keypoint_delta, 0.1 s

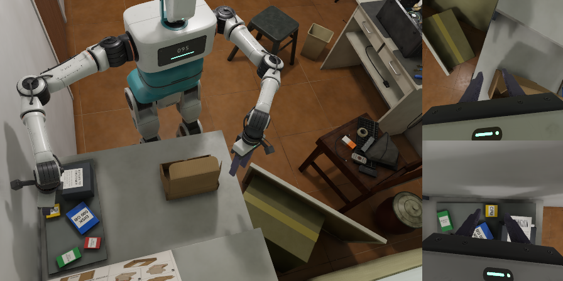R -441 1179 374, -28 96 -3, -15 -1 99, 68. L 239 1118 516, -8 97 -23, -71 -22 -67, 55. Base. Camera 2144, 11 87 49, 99 -12 0

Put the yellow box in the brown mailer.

R494502495495497498497499499 L500500500 B500500500
